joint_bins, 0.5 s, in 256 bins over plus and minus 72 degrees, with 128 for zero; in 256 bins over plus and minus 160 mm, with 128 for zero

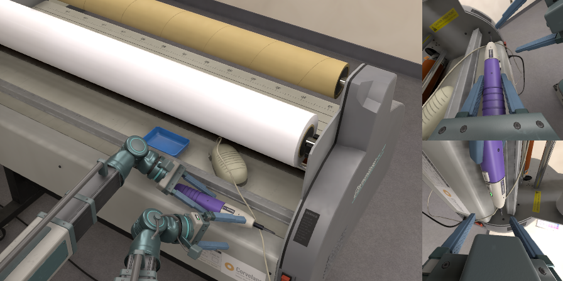R joints -29 6 26 -60 -67 -12, 601 -82 63, 72 -51 -46, 37 -27 89, 80. L joints 6 68 97 59 -83 71, 663 31 51, 21 -84 -51, -94 -4 -33, 39. Torso joints 541. Camera -238 -508 1145, 66 39 -64, 53 -85 3

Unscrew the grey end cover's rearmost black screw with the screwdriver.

128 128 128 128 128 128 255 126 128 128 127 131 128 0 128
